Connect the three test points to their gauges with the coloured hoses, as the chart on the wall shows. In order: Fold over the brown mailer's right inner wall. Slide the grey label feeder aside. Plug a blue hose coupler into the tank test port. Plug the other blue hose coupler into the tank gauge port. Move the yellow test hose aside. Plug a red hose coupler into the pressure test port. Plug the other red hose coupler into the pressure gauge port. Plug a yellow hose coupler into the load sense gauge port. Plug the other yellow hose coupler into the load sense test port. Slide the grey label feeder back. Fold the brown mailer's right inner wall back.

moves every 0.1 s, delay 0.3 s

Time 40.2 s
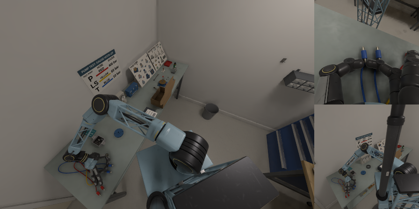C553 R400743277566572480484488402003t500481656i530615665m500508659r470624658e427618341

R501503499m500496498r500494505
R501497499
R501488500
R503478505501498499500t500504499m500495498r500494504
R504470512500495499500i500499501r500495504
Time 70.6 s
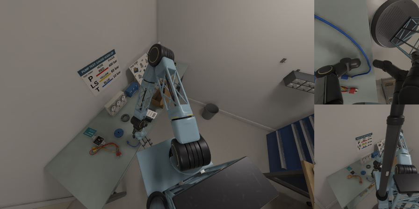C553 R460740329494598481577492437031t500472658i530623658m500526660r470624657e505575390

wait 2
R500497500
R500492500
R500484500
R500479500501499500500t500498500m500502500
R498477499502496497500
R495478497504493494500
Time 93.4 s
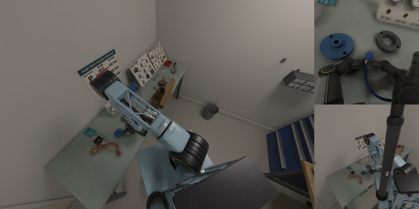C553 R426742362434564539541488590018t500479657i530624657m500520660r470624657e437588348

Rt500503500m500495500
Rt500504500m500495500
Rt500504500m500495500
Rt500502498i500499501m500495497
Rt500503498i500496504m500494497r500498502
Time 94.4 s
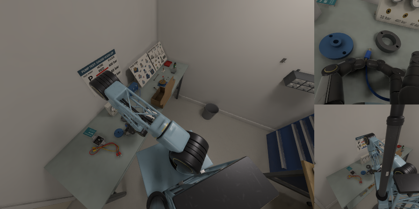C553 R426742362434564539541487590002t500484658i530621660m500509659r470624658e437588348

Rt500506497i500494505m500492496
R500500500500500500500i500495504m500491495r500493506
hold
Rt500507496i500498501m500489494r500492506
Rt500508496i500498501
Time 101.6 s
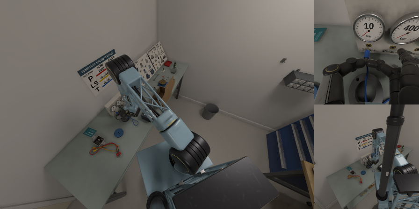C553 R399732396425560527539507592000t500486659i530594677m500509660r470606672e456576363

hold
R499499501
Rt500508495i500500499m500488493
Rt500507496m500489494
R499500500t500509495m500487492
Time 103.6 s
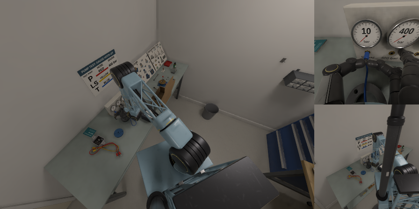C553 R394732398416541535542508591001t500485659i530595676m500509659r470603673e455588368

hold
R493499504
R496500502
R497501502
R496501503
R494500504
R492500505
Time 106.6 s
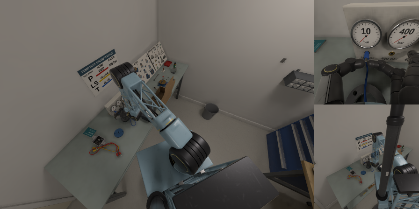C553 R394732398416541536542507591008t500482658i530618663m500514659r470614666e455588368

Rr500505496
Rr500503497
R500500500
hold
hold
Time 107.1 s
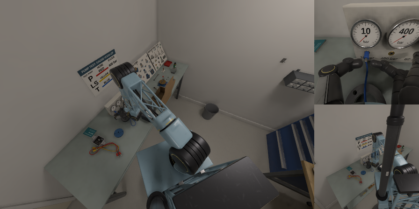C553 R395732398416541536542507591018t500478658i530624657m500520660r470622659e455588368

R502498499
R505495498
R511488495
R516481493
R520473489500498500500e510472496
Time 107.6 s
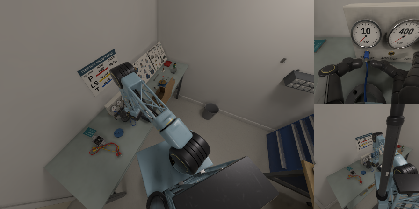C553 R395732398416541536542507591018t500478658i530624657m500520660r470624657e455588368

R522466485499494498500e513463492
R519459480499489496500e517452488
R513453477499484495500e522444483
R507451476499479493500e524441478
R503452476499477492500e525442474
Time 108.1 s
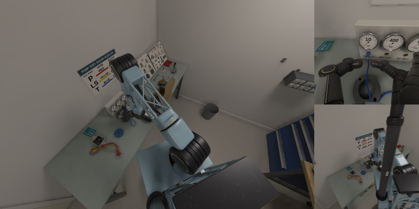C553 R405718392415543531537507593018t500478658i530624657m500520660r470624657e459576366

R501454476500475491500e521447469
R500458474501474490500e509455460
R499463473502473490500e504463461
R498472470503472490500e504473469
R499482471504471490500e501482476
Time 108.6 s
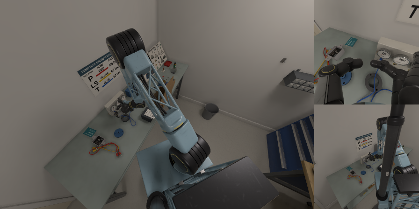C553 R408694378416554498501504600018t500478658i530624657m500520660r470624657e470547353

R500491471505471490500e494490479
R498497469506471490500
R498499468507471491500
R499499468507471492500
R499499468508472493500
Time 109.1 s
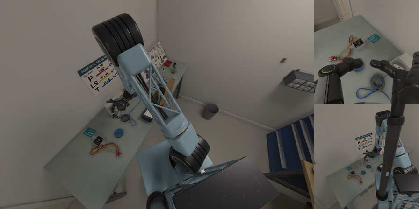C553 R408683362436569465453501588018t500478658i530624657m500519660r470624657e471533337

R498500467509472494500
R498500467510472495500
R498503467510472496500
R498509467510472497500
R499520468510473498500
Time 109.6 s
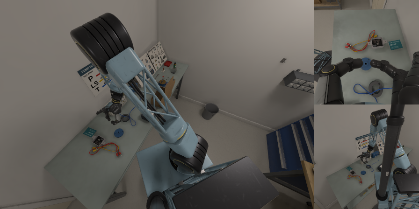C553 R409683345467581452416498554018t500478658i530624657m500519660r470624657e465531325

R499533469510475499500
R500544469510476500500
R500552469510476501500
R500554470509477502500e472526491
R501552473509479503500e475526495
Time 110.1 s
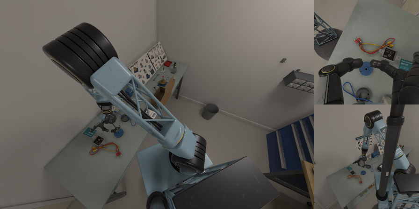C553 R409694328492590458400495507018t500478658i530624657m500520660r470624657e456532312

R501546478507483503500
R501538484505488503500
R501528490503493502500
R501517496502497501500
R500508498501499501500
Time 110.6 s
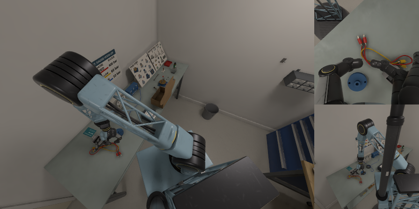C553 R409721314503595470405493469018t500478658i530624657m500520660r470624657e441546308

hold
hold
hold
hold
R501502500500498500500t500501500m500499500
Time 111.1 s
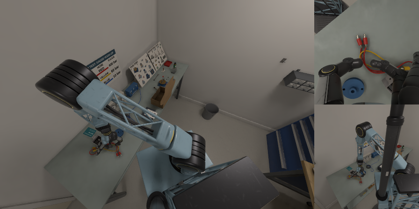C553 R409728312502596473407492464018t500478658i530624657m500520660r470624657e437552308

R502506499500495500500
R502511498500491500500t500503499i500497503m500495498r500497503
R502515498500488500500t500499500i500501500m500499500r500501500
R502517498501487500500t500502499i500499501m500497499r500499501
R501517498501490500500t500500501i500501499m500501501r500501499e492514504
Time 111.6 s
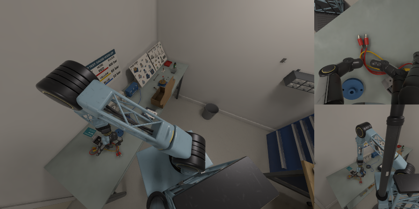C553 R409730312504596473409492460016t500479658i530624657m500519660r470624657e437553309

R502516499500494500500t500501500i500500499m500498500e494513507
R501513501t500501501i500504496m500501501
R500510500
R500508499i500503497
R500505500i500503497
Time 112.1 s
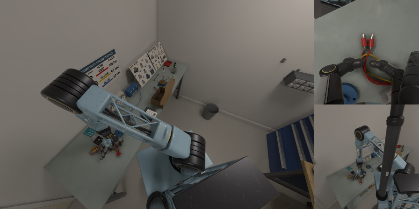C553 R410738311508596474417492444012t500480658i530621660m500516659r470623659e432560310

R501503501
Ri500503497
hold
Rt500502500i500505496m500498500
Rt500505500m500495500
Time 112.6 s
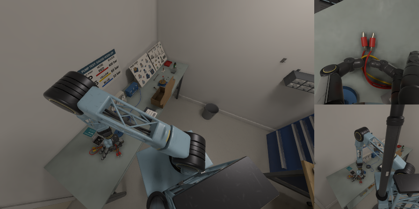C553 R410741312508596474417492445012t500481658i530620661m500517660r470623659e430563311

hold
Rt500504500m500495500
Rt500504500m500495500
Rt500504500m500495500
Rt500505500m500494500
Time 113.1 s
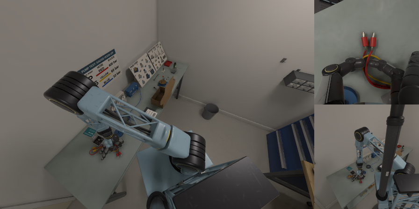C553 R410741312508596474417492445004t500485658i530623659m500513660r470623659e431564311

Rt500500499m500494499
Rt500503498m500495497r500502498
Rt500506496i500498501m500492495r500499501
Rt500509495i500494505m500489493r500494505
Ri500491507r500491507
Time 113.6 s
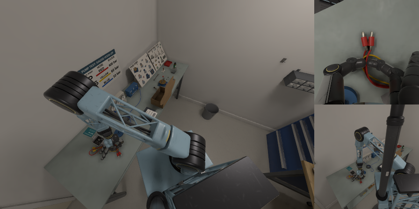C553 R410741312508596474417492445001t500486659i530623659m500510662r470623659e431563311

Ri500493505r500491507
Ri500495503r500492506
Ri500499501r500492505
Ri500501499r500494504
Rr500495503
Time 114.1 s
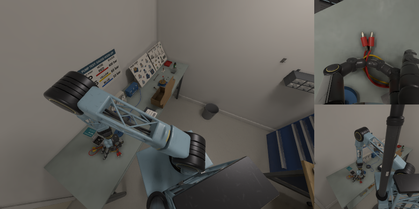C553 R410741312508596474417492445000t500487658i530609670m500509660r470613666e431564311

Rt500506497m500491495r500494503
Rt500504498m500494497r500495503
Ri500506496
Rt500505497m500493496r500495503
R500499500m500491496r500496502
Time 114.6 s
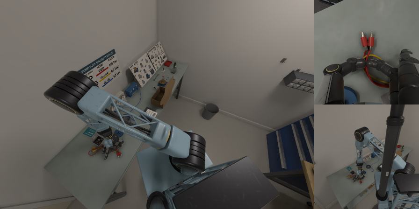C553 R410741312508596474417492445000t500487658i530603673m500509660r470606671e431563311

R500497500t500506496i500504497m500491495
R500493498500499500500t500507496m500490494r500496502
R498489496500497500500t500505497i500503498m500492496r500495503
R495486491500495499500r500495502
R493484486499492499500
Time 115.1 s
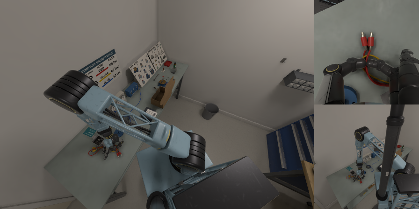C553 R410740311508596474417492445000t500487658i530604673m500509660r470603673e431563311

R489487479499488499500r500498501
R487491474498485498500t500506497r500497501
R485496470498483498500m500491495e489506461
R483500469498483498500t500507496m500490494e487511457
R485505471499484498500m500489494e487515458
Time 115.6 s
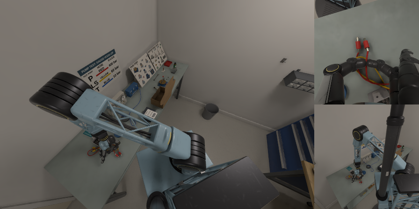C553 R407733304513596474426492433000t500487658i530604673m500509660r470598675e431558302

R488508476499487498500e489516467
R491511482499490498500
R494513486499492499500e491517483
R495514490499494500500e492516484
R496512491500496500500e493515485
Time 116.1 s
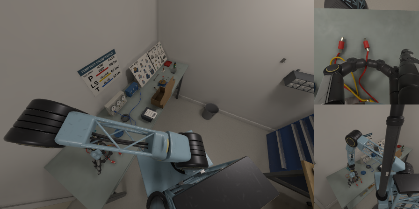C553 R399735290523594476447492415000t500487658i530604673m500509660r470594676e426564283

R497509494500497500500e495511489
R499508496500498500500
hold
hold
hold
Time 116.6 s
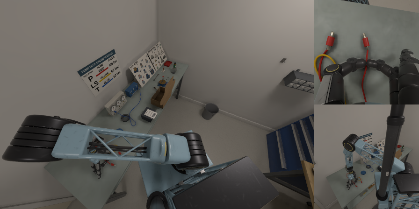C553 R397741285525594477456490411000t500487658i530604673m500509660r470597675e422571275

hold
R500500500500500500500
hold
hold
hold
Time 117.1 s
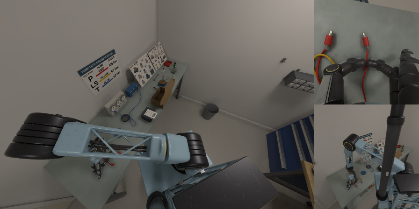C553 R397741285524594475456488411000t500487658i530604673m500509660r470597675e422571277

hold
hold
hold
hold
R500500500500500500500
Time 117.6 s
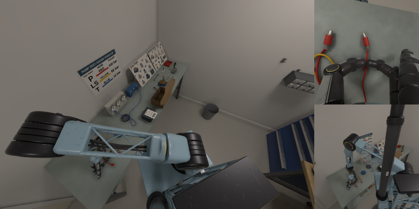C553 R397741285524594475456487411000t500487658i530604673m500509660r470596675e422571278

hold
hold
hold
Rt500506496i500505496m500491494r500501500
Rt500499498m500499497r500509496
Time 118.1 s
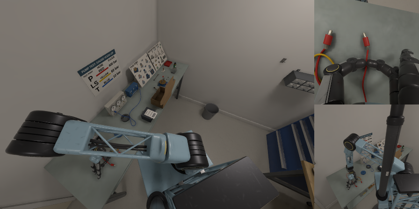C553 R397741285523594475456487411000t500487658i530604673m500509660r470596675e422571278

Rt500489500i500514490m500511499r500515492
Rt500484501i500522483m500516500r500524484
Rt500484501i500519485m500516500r500521485
Rt500491501i500510491m500509501
Rt500497500i500505496
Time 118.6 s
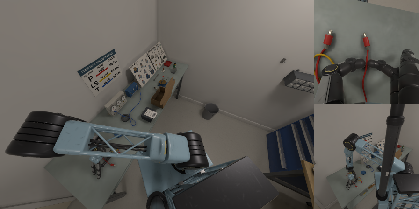C553 R397741285524594475456487411009t500482658i530610669m500514659r470607670e422571278

Rt500500499i500505496
Ri500503497
Ri500502498
Ri500501499
hold
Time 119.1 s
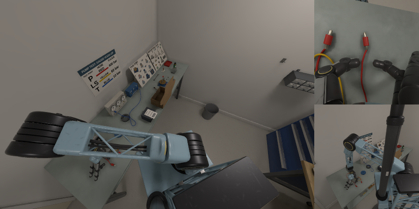C553 R397741285524594475456487411032t500471658i530624658m500526660r470625657e422571278

hold
R501498500502500498500
R502495499503500497500
R501487497502498497500
R501478499500496498500t500498501m500502500
R501471498498492497500
R501469495497488495500t500498500e507490479
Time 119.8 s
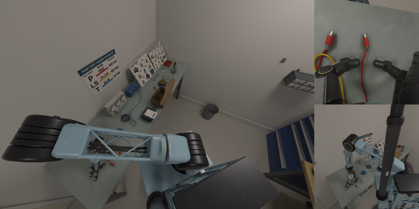C553 R397740285526594477456490411031t500471657i530625657m500526660r470625657e422571275

R500472493496485490500e500505472
R500477492494483484500e493521469
R499485496494485480500e486539470
R499494497495489479500e484549471
R499502497497493483500e485549478
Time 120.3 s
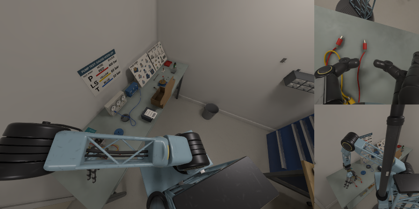C553 R397726283537590479471490405035t500470658i530625657m500528660r470625657e425566266

R500508498498495488500
R501509499499498493500
R501507500
R501504500
R501502500
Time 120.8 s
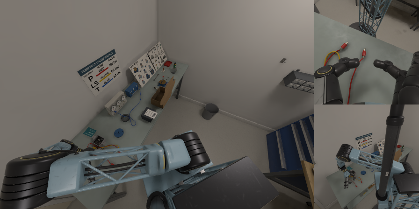C553 R398723282565574482486489402035t500469658i530625657m500528660r470625657e419586254

hold
hold
hold
R503504500499501500500t500505500m500496500
R505509500499502500500t500502500m500498499
R509516500500504500500t500506498i500496504m500492497r500497502
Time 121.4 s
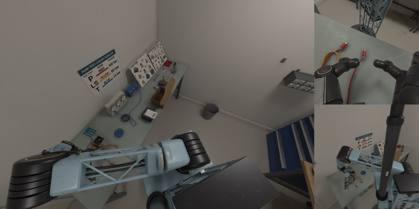C553 R398725281567572482486489402035t500469658i530625657m500528660r470625657e418589255

R513521500500506500500t500502500i500500499m500498500r500499500
R514524500500506500500t500501499i500499500m500497499
R512524500500506500500t500505498i500496503m500491497r500496503
R507521500500504500500t500501501i500502499m500500501r500502499
R504517500t500502500i500500501m500496500r500500501
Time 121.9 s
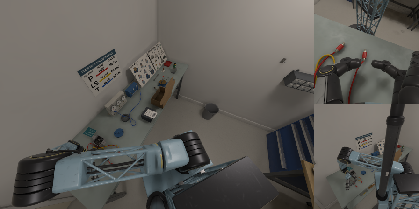C553 R402733281566571477479489403026t500474657i530622659m500523659r470623658e417592256

R502513500t500499502i500503498m500505503r500503498
R501509500t500499501
R500506500
Rr500499501
hold
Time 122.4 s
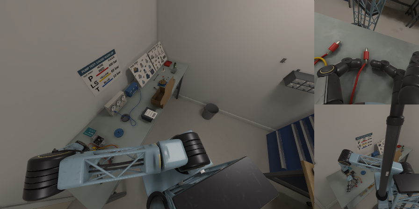C553 R405742281565571474474489404021t500476657i530624658m500521659r470624657e415599258

R499504500t500501502m500498500r500500499
Rt500504502m500495500
R499504500499500500500t500504501
Rm500495500r500501499
Rt500503501m500495500
Rm500495500
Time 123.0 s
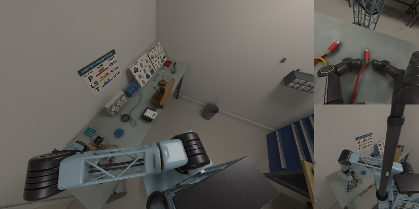C553 R405742281565572474474489404021t500477657i530623658m500521660r470624658e414600258

R500504498t500502501m500495500
Rt500503501m500495500
Rt500503501m500495500
Rt500504501m500500499
hold
